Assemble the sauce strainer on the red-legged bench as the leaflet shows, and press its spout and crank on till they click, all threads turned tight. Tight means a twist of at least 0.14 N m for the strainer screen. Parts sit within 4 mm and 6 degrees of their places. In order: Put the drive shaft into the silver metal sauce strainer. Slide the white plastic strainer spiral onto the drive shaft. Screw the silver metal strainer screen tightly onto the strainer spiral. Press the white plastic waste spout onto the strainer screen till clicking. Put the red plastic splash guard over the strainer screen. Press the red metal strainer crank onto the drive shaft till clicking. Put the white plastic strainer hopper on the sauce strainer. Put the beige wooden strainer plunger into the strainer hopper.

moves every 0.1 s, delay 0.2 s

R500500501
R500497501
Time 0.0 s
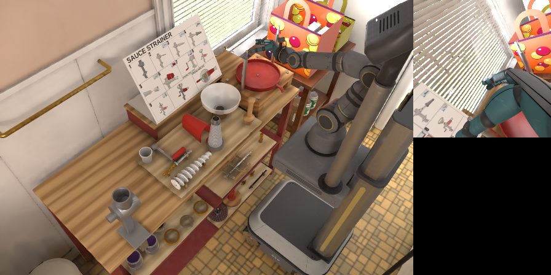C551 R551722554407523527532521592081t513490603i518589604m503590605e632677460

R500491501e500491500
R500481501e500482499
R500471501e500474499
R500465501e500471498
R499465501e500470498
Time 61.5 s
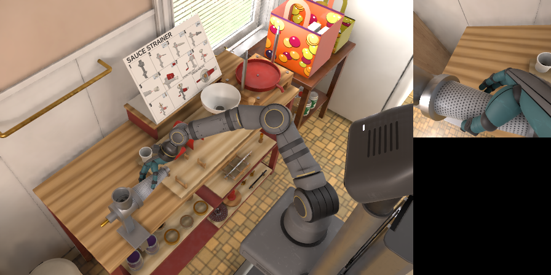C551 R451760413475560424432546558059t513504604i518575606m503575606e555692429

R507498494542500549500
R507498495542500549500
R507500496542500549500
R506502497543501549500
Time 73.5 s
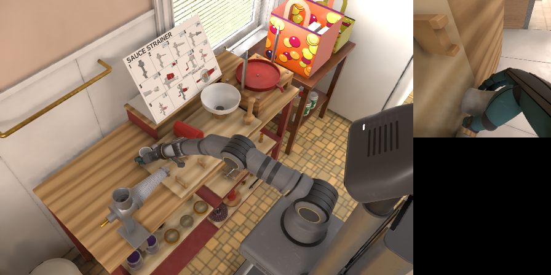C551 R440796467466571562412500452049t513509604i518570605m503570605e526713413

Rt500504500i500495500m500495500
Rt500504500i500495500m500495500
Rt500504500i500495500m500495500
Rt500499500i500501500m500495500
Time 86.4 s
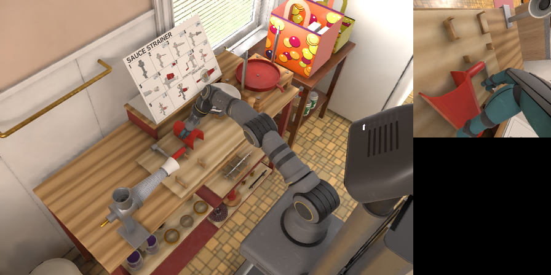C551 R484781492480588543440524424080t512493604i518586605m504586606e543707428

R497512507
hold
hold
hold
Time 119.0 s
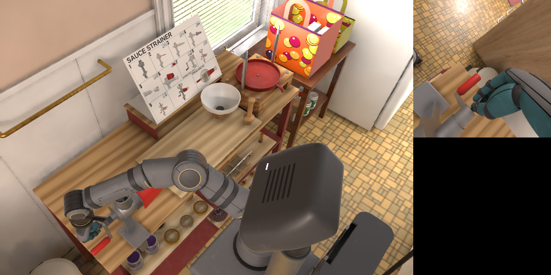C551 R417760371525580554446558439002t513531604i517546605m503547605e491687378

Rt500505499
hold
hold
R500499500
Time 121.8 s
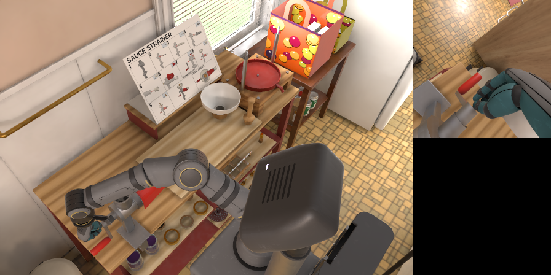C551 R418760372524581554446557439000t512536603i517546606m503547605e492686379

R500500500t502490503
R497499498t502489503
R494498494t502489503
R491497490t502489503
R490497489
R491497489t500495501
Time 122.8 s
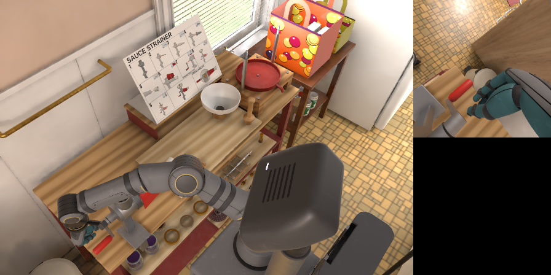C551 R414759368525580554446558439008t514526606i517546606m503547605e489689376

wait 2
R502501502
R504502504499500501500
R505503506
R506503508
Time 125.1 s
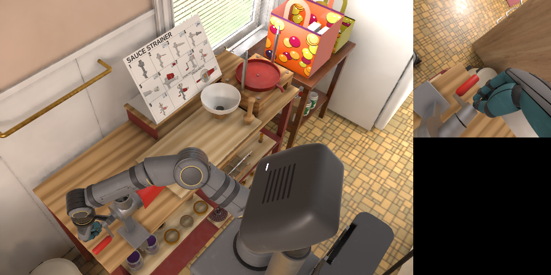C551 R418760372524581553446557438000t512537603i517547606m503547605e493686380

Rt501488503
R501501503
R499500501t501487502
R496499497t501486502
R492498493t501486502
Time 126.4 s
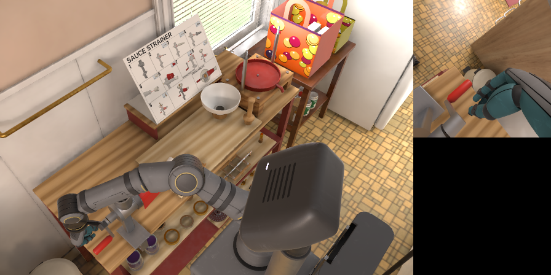C551 R414760368524581553446557438006t513528606i517546606m503547605e489689377

hold
R501494500501498499500
R500483500504494497500
R501468501508489495500
R503452504512483492500
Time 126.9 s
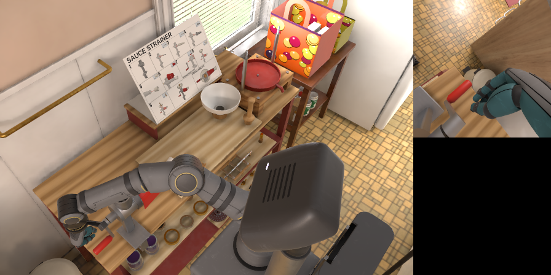C551 R414760368524581553446557438002t513532605i517546606m503547605e489689377

R507442512515479490500
R513440524516478488500
R519444537516479489500
R525453549514482490500
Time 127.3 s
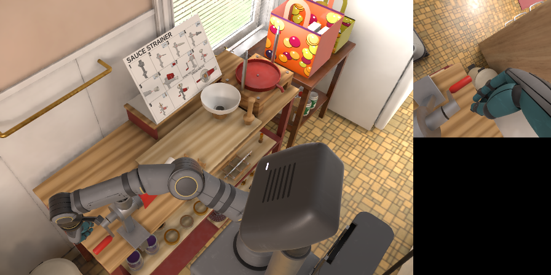C551 R414748369521574564458566437002t513532604i517546606m503547605e489688373

R529461557513484491500
R532468562511486492500
R533471564511486492500
R533473565510487492500
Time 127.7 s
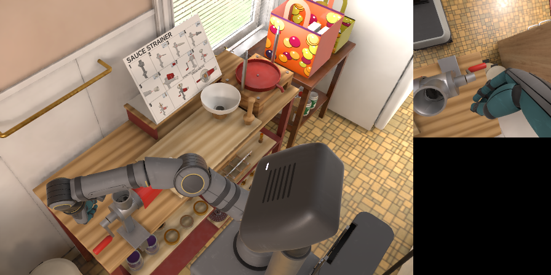C551 R419733381513561578478578442002t513532604i517546606m503547605e493682373

R531475561509488493500
R527479552508490494500
R520484539506492496500
R513490524e512494506
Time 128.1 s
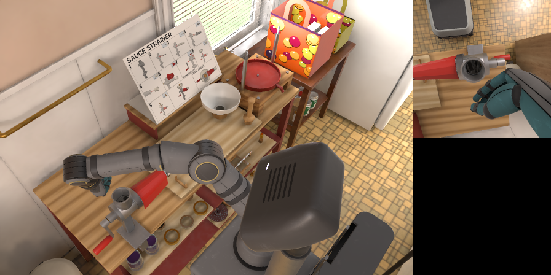C551 R428724400506552585492585448002t513532604i517546606m503547605e503675378

hold
hold
hold
hold
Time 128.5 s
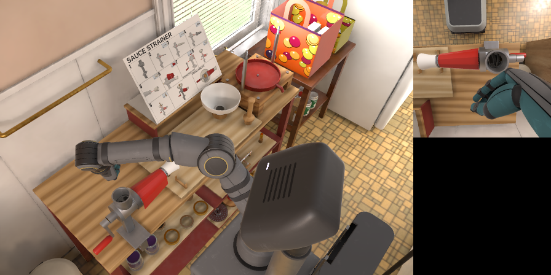C551 R433720410501548588498588452002t513532604i517546606m503547605e508672379

hold
Rt499488500i500509500m501489492
Rt498479500m501483489
Rt495466500i500520503m501484489
Rt496475500i500520502m500486487
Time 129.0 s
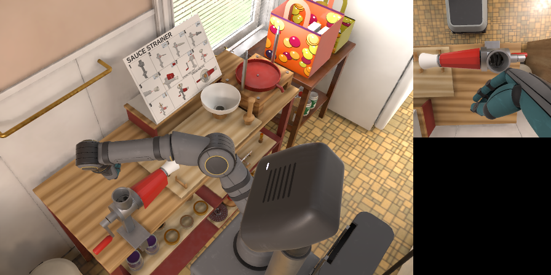C551 R433720410501547588499588453003t512530605i517548605m504544604e508672380

Rt497483499i501520500m500490488
Rt499492499i502517498m500493490
Ri502517497m500497492
Ri502517495m500499493
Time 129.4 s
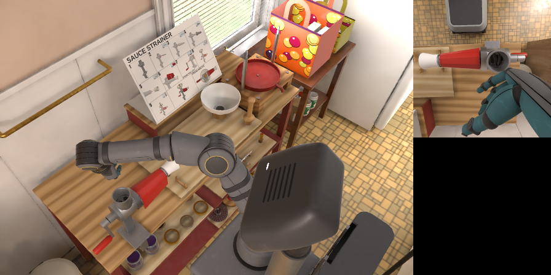C551 R433720410501547588499588453035t508500605i518570608m504525588e508672380

Ri501515495m500500494
Ri501514494m500500494
Ri501514493m500501494
Ri501511494m500501494
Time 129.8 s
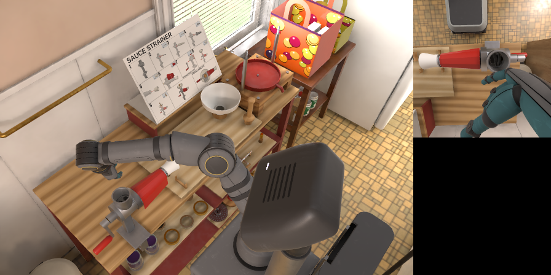C551 R433720410501547588499588453049t508495604i520591603m504522578e508672380

Ri501510493m500501494
Ri501508494m500502494
Ri500507494m500502494
Ri501507494m500502495
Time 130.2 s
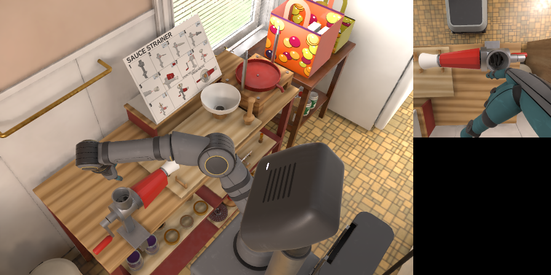C551 R433720410501547588499588453056t508495604i521606596m504523571e508672380

Ri501507494m500503495
Ri501507494m500503495
Ri500506494m500503496
Ri500506494m500503496
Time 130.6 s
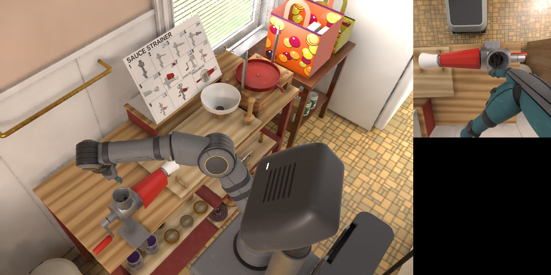C551 R433720410501547588499588453061t508495604i522612591m504525564e508672380

Ri500506493m500503496
Ri501505494m500504496
Rm500504496
hold
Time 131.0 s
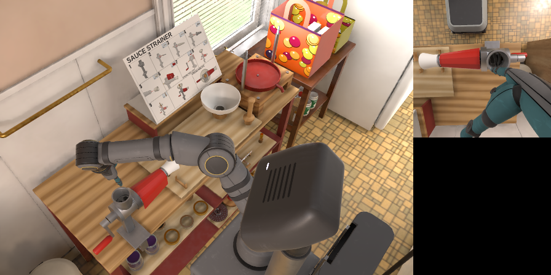C551 R433720410501547588499588453066t508495604i522618584m504530558e508672380

hold
R500502502496500499500
R500505504492500499500
R499509505487500498500
R498513507483500498500
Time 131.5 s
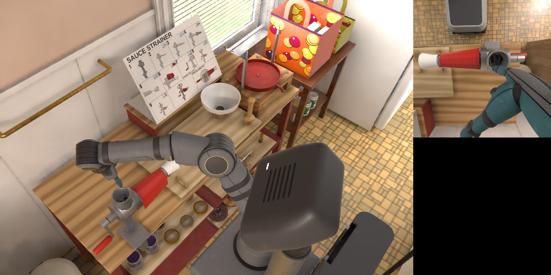C551 R433721410502548587499587452069t508495604i523620582m504534554e508672380

R498515507480500497500
R498517507478500497500
R498520506481500498500
R499523505485500498500
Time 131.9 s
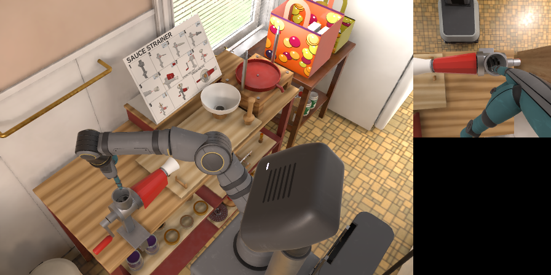C551 R433725411503562578501578438069t508495604i523620582m504534554e506675384

R500526504
R500528502
R500527501498500500500
R501525501
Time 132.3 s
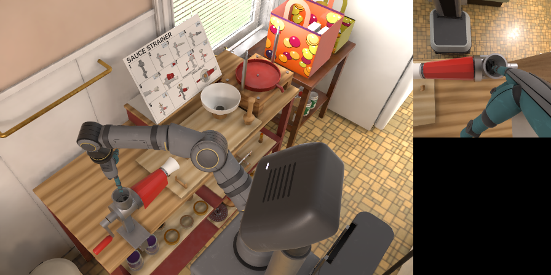C551 R432732412505573568503568427069t508495604i523620582m504534554e504679388

R500521501
R501517501
R500514500
R501512500
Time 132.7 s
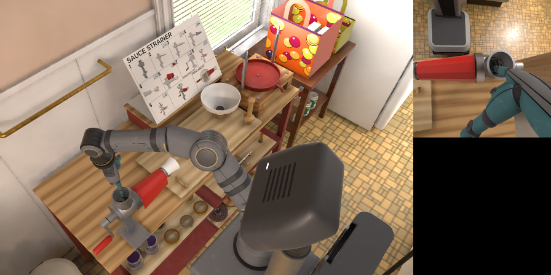C551 R432739412505574567503567426069t508495604i523620582m504534554e503680390

hold
R501505501
hold
hold
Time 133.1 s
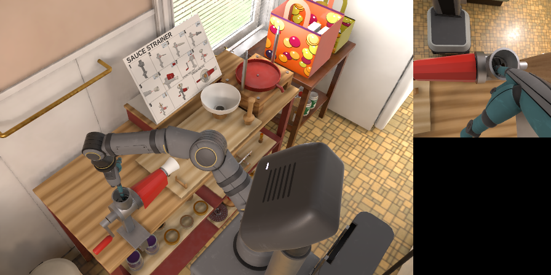C551 R432743412505574567503567426069t508495604i523621582m504534554e503681390

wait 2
R500500500
R500502500
R500503500
R500505499
R499504498i500502498
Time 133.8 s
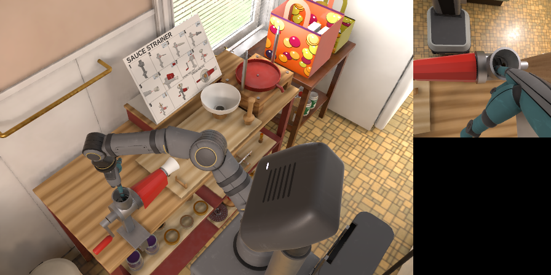C551 R432743412504574567503567426069t508495604i523621582m504534554e503681390

R498503497i500505493
R496502496
R496502496i499505493
R496501496i498504493
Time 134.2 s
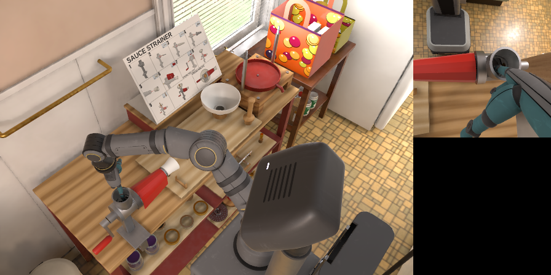C551 R432744412504574567503567426070t508495604i523621581m504534554e503681391

R496500496i497503495
R496500496i497502496
R496500496
R496500496i499501498
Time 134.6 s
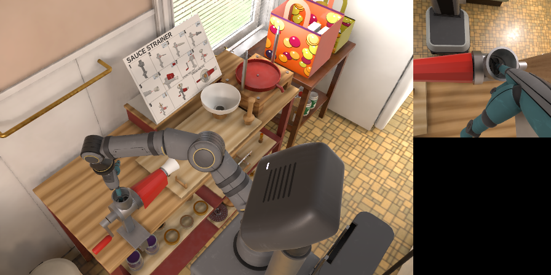C551 R431745410505574567503567426072t508495604i523626575m504534554e502682390

R497500497i500501498
Ri501501498
Ri502501498
Ri502502497
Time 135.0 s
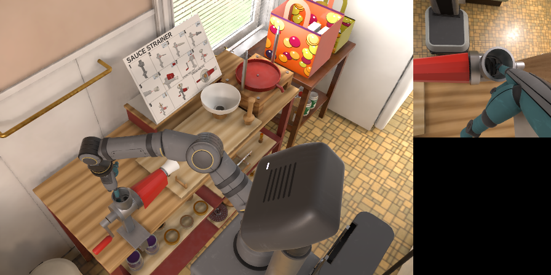C551 R430745409504574567503567426072t508495604i522625575m504534554e501683390

Ri501503496
Ri499503495
Ri497502497
Ri495501498
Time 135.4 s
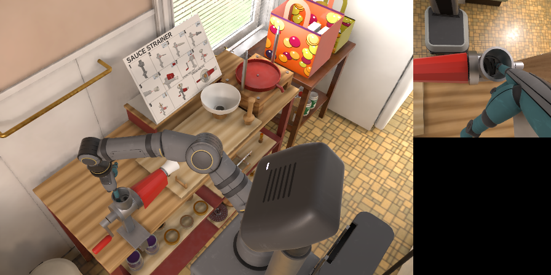C551 R429745409504574567503567426072t508495604i525625575m504534554e501683389

R500497500i493500500
R500494500i492497503
R500488501i491493508
R501481503i493491510
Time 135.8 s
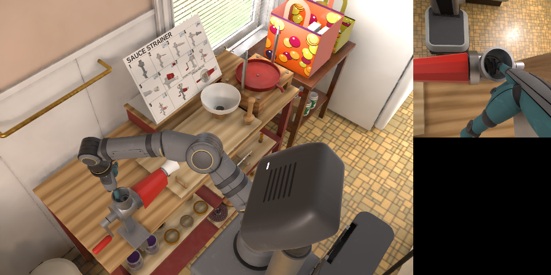C551 R430745409504574567503567426072t508495604i524625575m504534554e501683389

R503475504i498489511
R503471504i505497503
R503469503i506503497
R502469502i505506494
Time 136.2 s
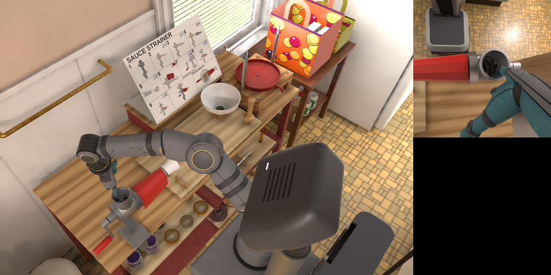C551 R429740409504574567503567426067t508495604i515616586m504534554e501682389

R502472502i503505496
R502477501
R501485501i501501499
hold
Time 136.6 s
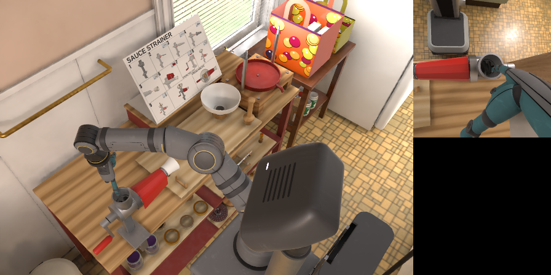C551 R430732410504574567503567426069t508495604i522620582m504534554e502680388

hold
Ri500502497
Ri500503496
hold
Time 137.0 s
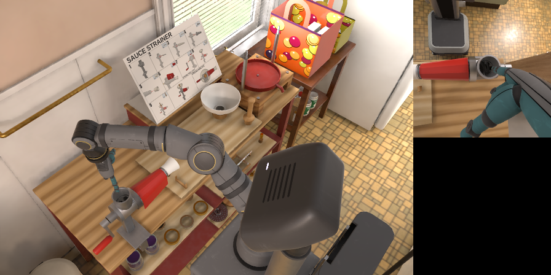C551 R430728410504574567503567426069t508495604i522619584m504534554e502680387

R500499500499499500500t505501500i499494507m500499514
R500496495498495500500t505506500i496462522m499518544
R499494488497491499500t504510500i496460521m499534549
R498491478495485499500t502510500i497469512
R497491470494480499500t501510500
R497494464492476498500t500505500i500492500
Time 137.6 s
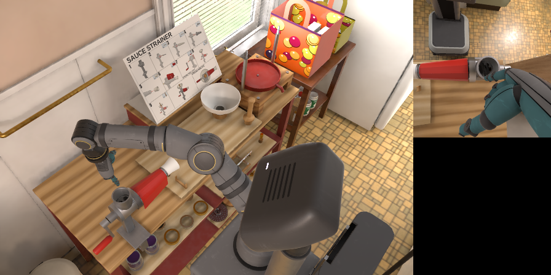C551 R430727409502575566505566425054t512501605i519590604m504544593e502680387

R498500460492474498500t500506500i500489500
R498508459491474498500t500506500i499500500m500500499
R498515458491474498500t500513498i500499500m500497499
R498519458492475498500t500501500i500498500m500501500
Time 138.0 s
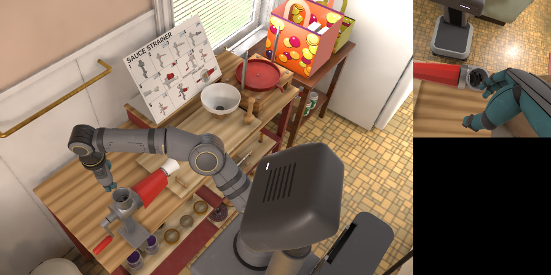C551 R429726399490579560523561424048t513509605i518573606m503566605e502679385

R498522458492475498500i500498500
R498523458492475499500i500497500m500502501e496505503
R499525460492475499500t500497500i500497499
R498528464492477499500
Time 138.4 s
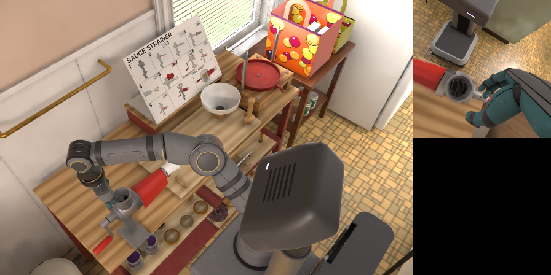C551 R427731386477584549543554428041t513515604i518571606m503566605e502678385

R497532470492479499500i500497500
R495538482494484499500
R494541495496489499500
R494539505
